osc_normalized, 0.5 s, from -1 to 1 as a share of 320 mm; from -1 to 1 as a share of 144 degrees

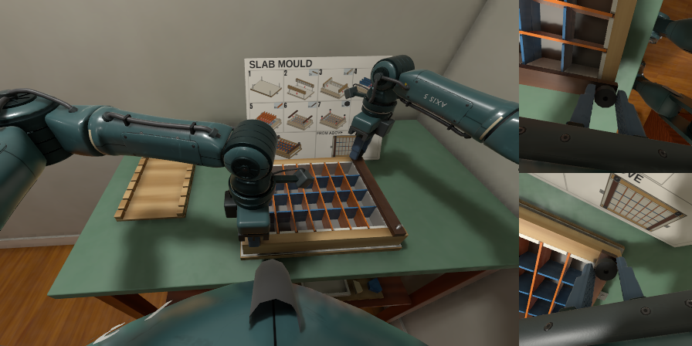R 582 -244 90, -1 0 -100, 69 -72 -1, 31. L 323 26 91, 0 0 -100, -100 -9 0, 28. Base. Head 3 46. Camera 110 4 479, 70 3 -72, 5 -100 0

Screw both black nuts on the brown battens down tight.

[0.000, 0.002, 0.000, 0.000, 0.001, 0.083, 0.39, 0.000, -0.001, 0.000, 0.000, 0.000, 0.083, 0.40, 0.000, 0.000, 0.000, 0.000, 0.000]
